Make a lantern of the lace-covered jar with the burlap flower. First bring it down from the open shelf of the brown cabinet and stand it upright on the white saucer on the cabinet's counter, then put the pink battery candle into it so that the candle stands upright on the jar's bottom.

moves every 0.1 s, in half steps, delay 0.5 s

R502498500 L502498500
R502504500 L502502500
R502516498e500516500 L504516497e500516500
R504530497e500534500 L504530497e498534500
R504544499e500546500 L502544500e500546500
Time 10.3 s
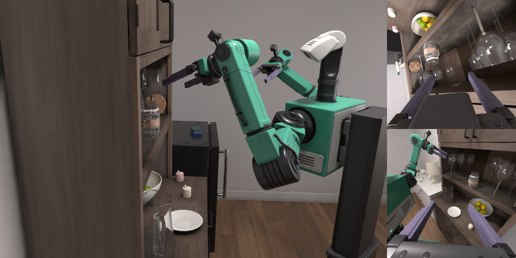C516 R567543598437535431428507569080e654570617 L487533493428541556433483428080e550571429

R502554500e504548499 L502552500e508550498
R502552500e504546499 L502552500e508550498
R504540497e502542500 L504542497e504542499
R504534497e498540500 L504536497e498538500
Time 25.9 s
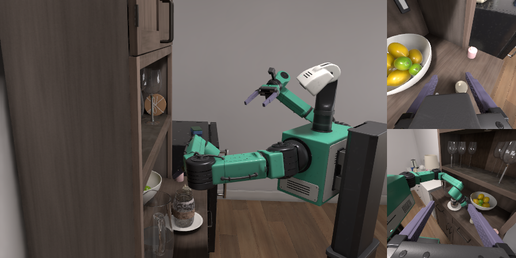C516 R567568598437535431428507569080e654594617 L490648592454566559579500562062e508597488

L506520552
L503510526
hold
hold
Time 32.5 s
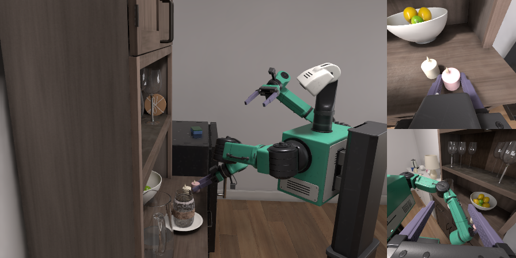C516 R567568598437535431428507569080e654595617 L504668601416554506508500600054e533600538

L503474493501492465500
L505472495501492463500
L505470495501492463500
L503476495501492463500
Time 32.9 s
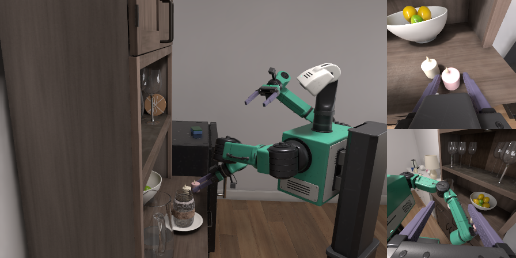C516 R567568598437535431428507569080e654595617 L505667601419558506507499600054e531598536

L501484496500492461488
L501490494500492461500
L501496494501490463476
L499498494501490463500
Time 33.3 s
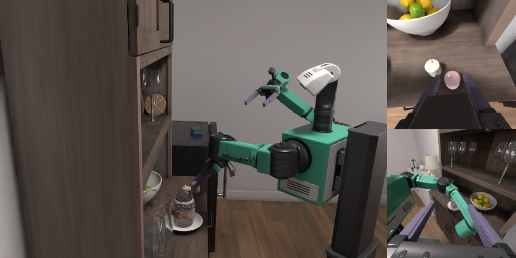C516 R567568598437535431428507569080e654595617 L505662601436577502501497600054e525594532

L499498496501492465494
L499500496502494471500
L501500494502496479500
L501500496500498488500
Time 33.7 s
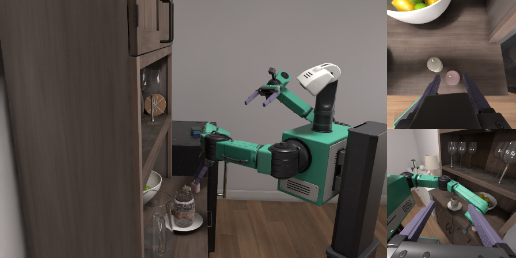C516 R567568598437535431428507569080e654595617 L506659600460592499494498600031e523594529

hold
L502498498
hold
L499498496
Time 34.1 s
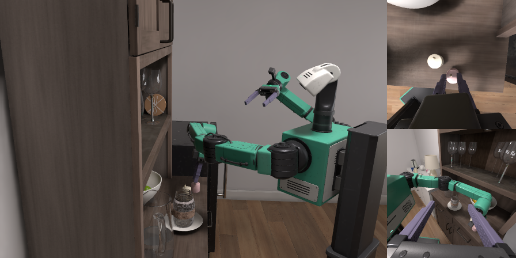C516 R567568598437535431428507569080e654595617 L506659600483598498488499599024e523595529

L499506496502500502500
L497514495502498502476
hold
hold
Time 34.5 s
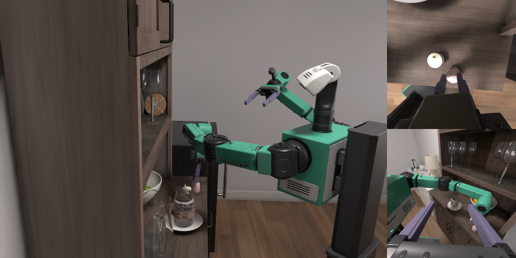C516 R567568598437535431428507569080e654595617 L506659600486599498487500599024e523595529

hold
hold
L502490498
L502482498
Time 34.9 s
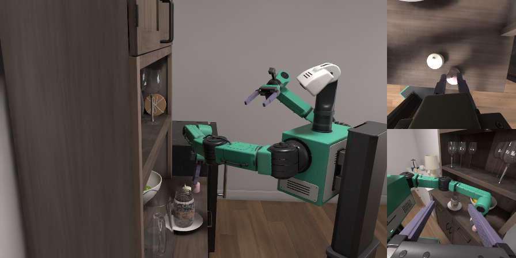C516 R567568598437535431428507569080e654595617 L505661599486599499486499599004e523596528

L502484498
hold
L499496496
hold
hold
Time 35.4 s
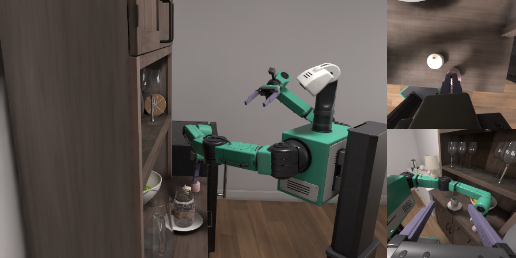C516 R567568598437535431428507569080e654595617 L505659600485599499486499599004e523595528

hold
L508478480500504500500
L515456462500508500500
L515440440500512500500
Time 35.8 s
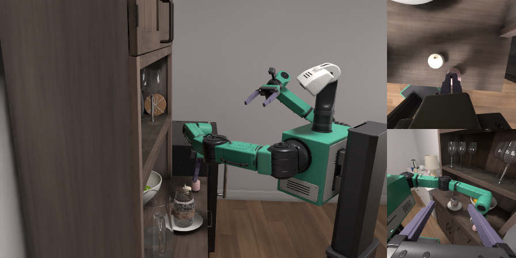C516 R567568598437535431428507569080e654595617 L505658600486599499486499599003e523595528

L511434422498514500500
L501434412498516498500
L490440408498516498500
L481446404498516498500
L475452403496514499500
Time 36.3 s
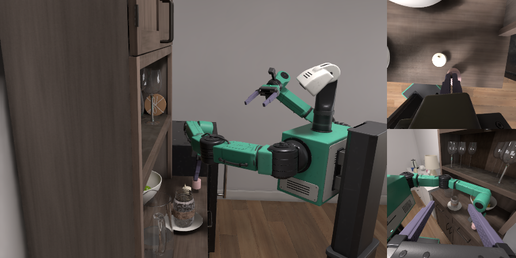C516 R567568598437535430428507569080e654595617 L507653595485599500491499600003e516592520

L472454401498514498500
L472454401498514498500
L472454401498514498500
L472458401498516498500
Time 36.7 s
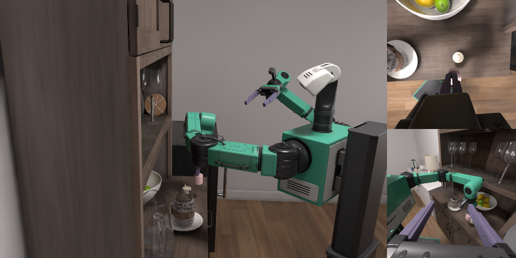C516 R567568598437535431428507569080e654595617 L506639577484599502502498600004e509588501

L472466401498516500500
L473476403498514500500
L477488417498512500500
L483498436498508500500
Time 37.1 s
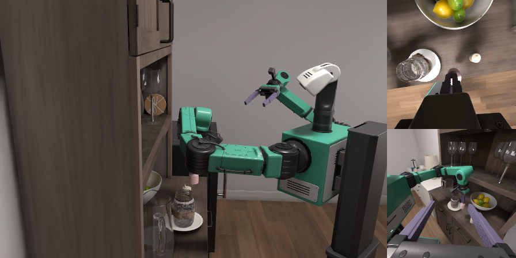C516 R567568598437535430428507569080e654595617 L500630556485599503513499599004e508586482

L491500465
L498498490498502498500
hold
hold
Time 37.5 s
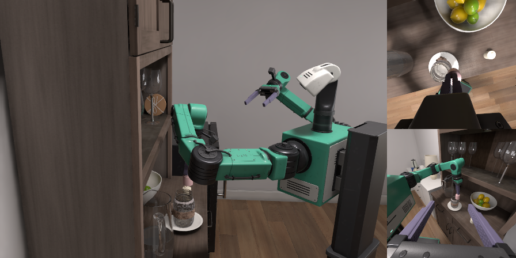C516 R567568598437535431428507569080e654595617 L495624536486599505524499597003e513586464

hold
hold
hold
hold
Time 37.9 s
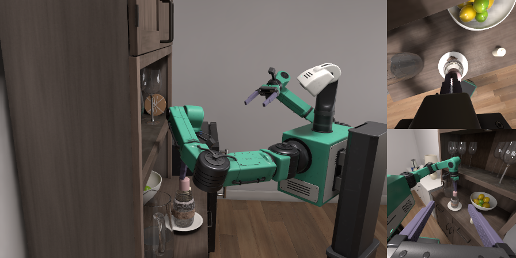C516 R567568598437535431428507569080e654595617 L493624530486599504527500596003e514587461

hold
L500516500
L500534500
L502548498502498502500
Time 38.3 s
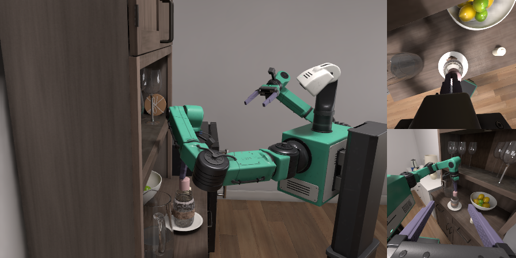C516 R567568598437535431428507569080e654595617 L493624530486599504527500596003e514587461

L502554498
L502556498500500500500
L504558501
L505558503
